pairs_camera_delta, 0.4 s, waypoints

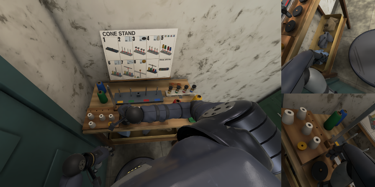R -96 149 646, 1 62 79, -56 -65 51, 66, tips 15 6 124, 24 87 125, 6 87 125, -10 40 66, -21 39 59. L -199 375 573, -14 78 61, -58 43 -69, 96, tips 15 12 123, 21 -106 124, 4 -106 125, -13 -107 122, -28 -104 102. Base. Head -33 52. Camera 661, 0 -61 -79

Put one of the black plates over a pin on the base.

R: position x=-1 y=+11 z=+15 rotation rx=+0.0 ry=+0.0 rz=-0.1 grip=-6 thumb thumb_x=+0 thumb_y=+5 thumb_z=+0 index index_x=+0 index_y=-2 index_z=+0 middle middle_x=+0 middle_y=-2 middle_z=+0 ring ring_x=+0 ring_y=+0 ring_z=-1 little little_x=+0 little_y=+0 little_z=-1 | L: position x=+0 y=+0 z=+0 | base forward=+0 left=+0 turn_left=+0.0 | head pan=+0.2 tilt=+0.0
